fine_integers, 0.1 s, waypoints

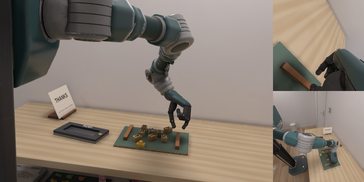R 572 -370 927, -32 -1 -95, 3 -100 0, 12, tips 15 28 124, 15 65 125, 6 44 75, -10 40 66, -22 39 59. Base. Camera -622 -398 1363, 95 16 -25, 18 -98 5
57160,-37024,92681,30955,507,-5029,1152,1470,2797,12419,1499,6521,12498,622,4377,7462,-1001,4030,6596,-2173,3932,5920,0,0,0

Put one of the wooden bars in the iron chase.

57151,-36978,92763,30955,506,-5032,1195,1477,2778,12422,1474,6582,12505,593,4360,7402,-1012,4063,6569,-2110,3873,5897,10,25,1
